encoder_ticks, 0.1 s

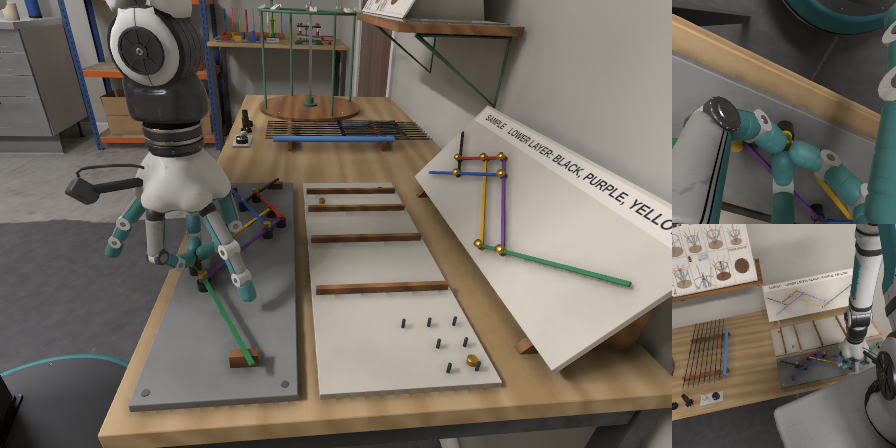R joints 23 49 127 -3 4 -70, 392 -141 22, 0 0 -100, 65 76 0, 6, tips 0 -11 131, 102 -33 138, 7 8 132, -7 8 132, -101 -33 138. Torso joints 734. Camera 425 -589 320, 29 82 -49, 95 -31 4
2309,2608,3491,2020,2092,1249,6,0,-11,131,102,-33,138,7,8,132,-7,8,132,-101,-33,138,734

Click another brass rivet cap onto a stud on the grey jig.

2309,2622,3485,2015,2084,1254,2,0,-10,130,102,-33,138,6,8,132,-5,7,131,-101,-33,138,734
